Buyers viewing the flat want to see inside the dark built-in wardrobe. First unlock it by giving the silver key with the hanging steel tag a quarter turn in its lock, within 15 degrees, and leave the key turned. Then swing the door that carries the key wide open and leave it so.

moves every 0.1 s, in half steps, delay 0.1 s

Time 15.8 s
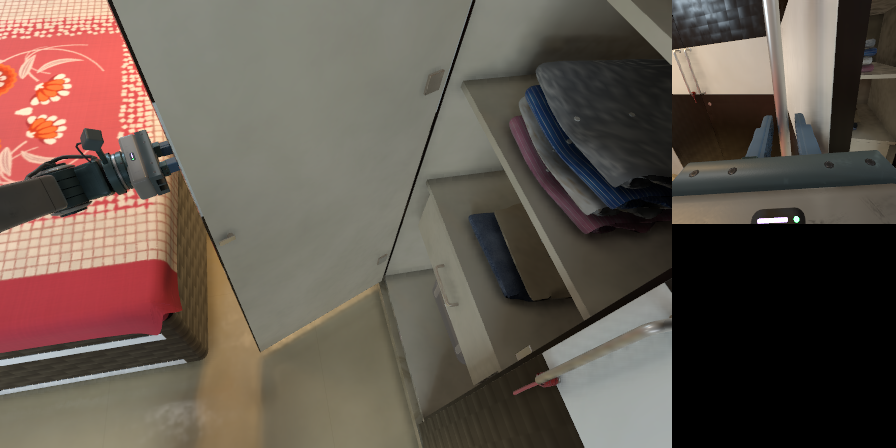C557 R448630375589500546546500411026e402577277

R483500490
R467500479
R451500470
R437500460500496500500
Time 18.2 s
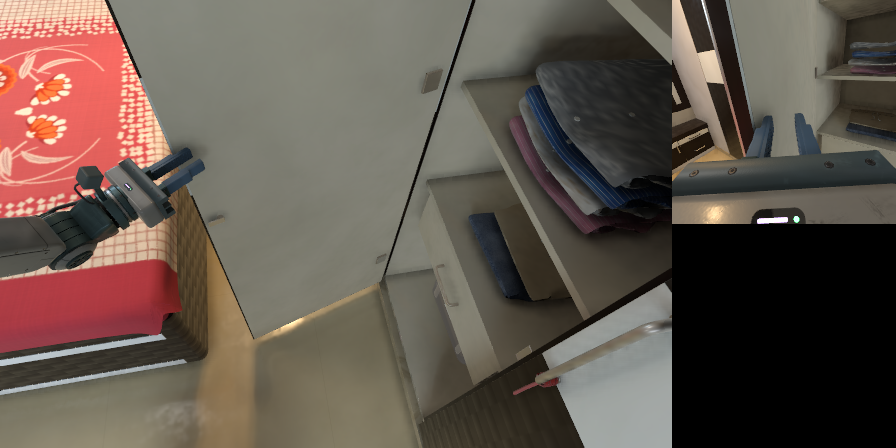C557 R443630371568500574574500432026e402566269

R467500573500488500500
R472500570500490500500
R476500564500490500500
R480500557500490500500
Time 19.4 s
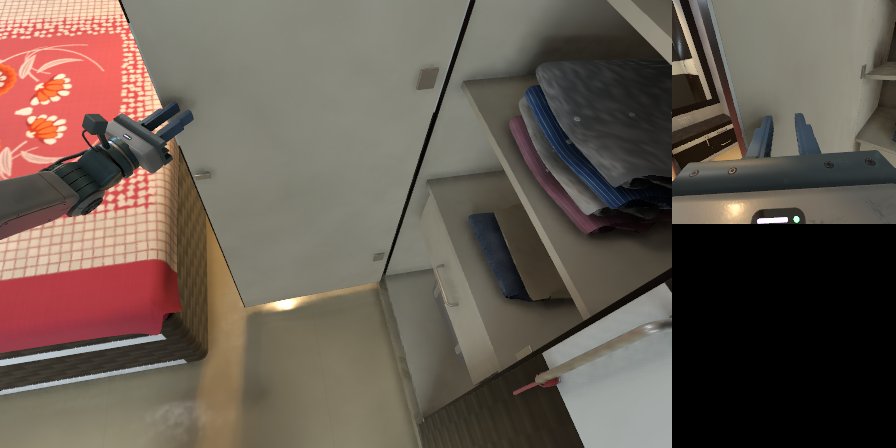C557 R434630397557500582582500443026e403577278

hold
R497500488500500500534
R492500474e501482487
R486500451
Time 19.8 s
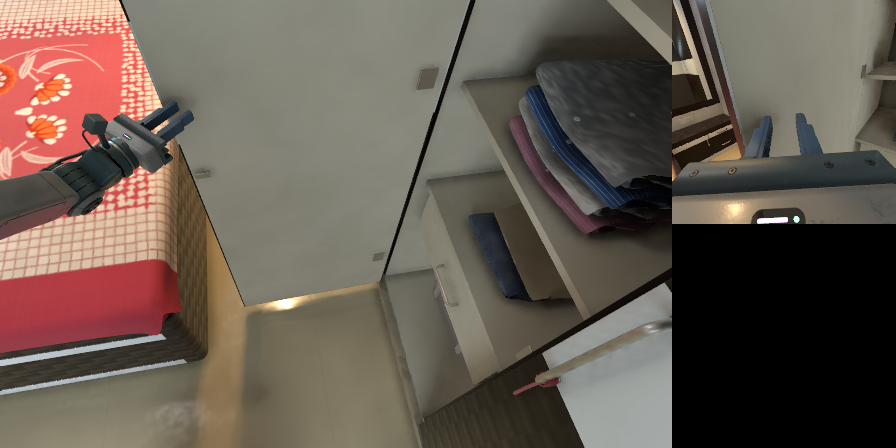C557 R434630396557500582582500443058e402576277

R481498433
R475500416
R473500410
R474500411
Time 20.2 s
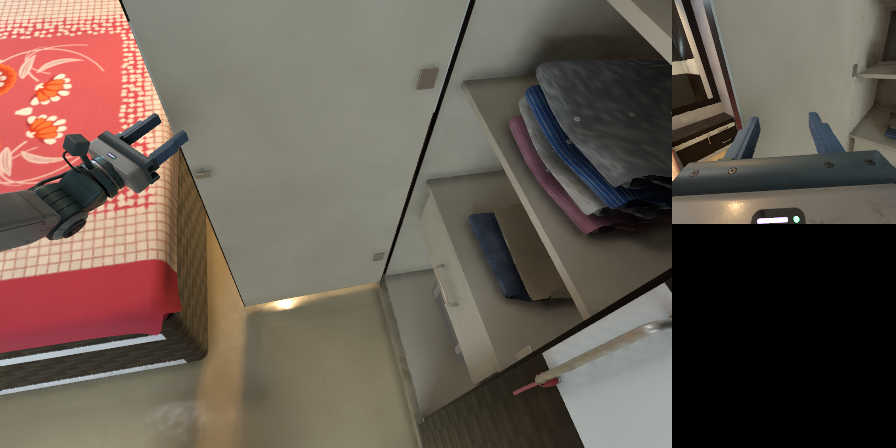C557 R429630381557500582582500443060e400567269

R478498421
R484500441
R490500463
R496500483
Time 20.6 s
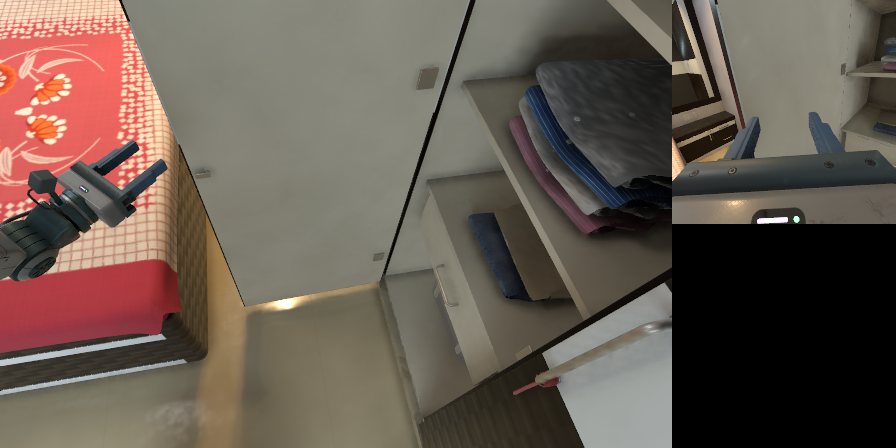C557 R425630367557500582582500443060e398562263

hold
hold
hold
hold
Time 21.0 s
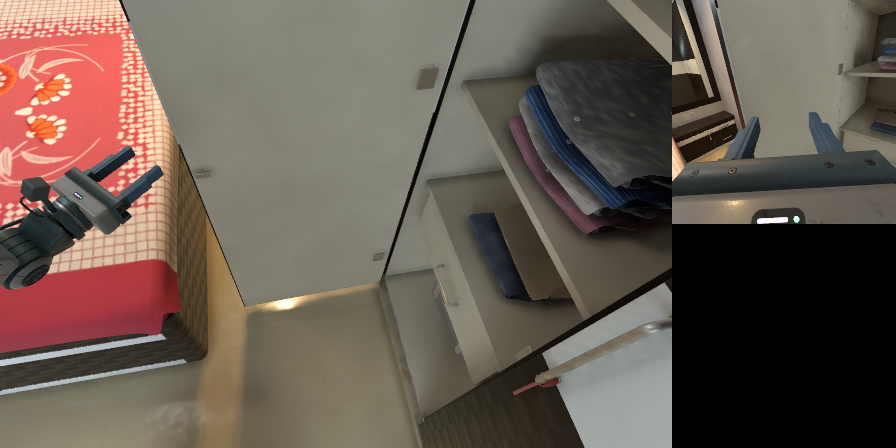C557 R424630366557500582582500443060e398561262

hold
hold
hold
hold
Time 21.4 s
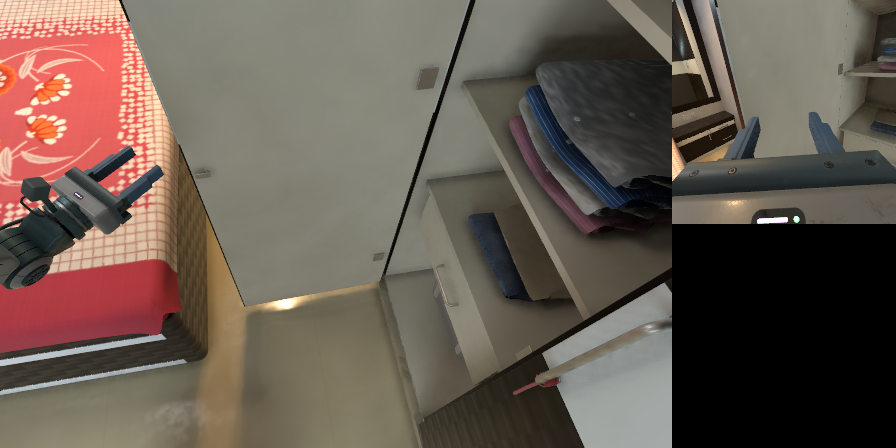C557 R424630366557500582582500443060e398561262

hold
hold
hold
hold
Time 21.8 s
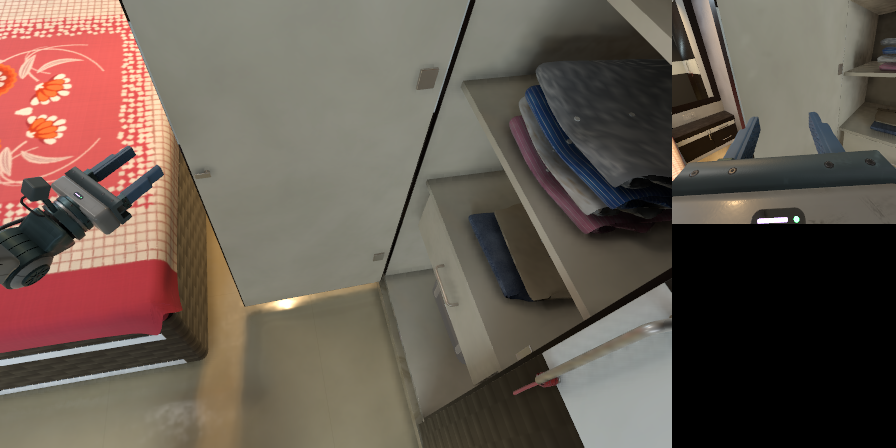C557 R424630366557500582582500443060e398561262

done
